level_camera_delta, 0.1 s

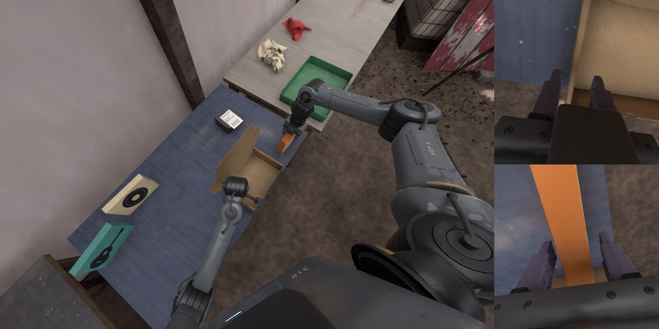R 222 748 435, 0 100 0, 77 0 -64, 58. L -35 750 119, 0 100 0, 58 0 82, 40. Base. Camera 871, 0 94 35, 100 0 0

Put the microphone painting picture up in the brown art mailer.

R519501522500500500460 L500500500500500500500 B500500500
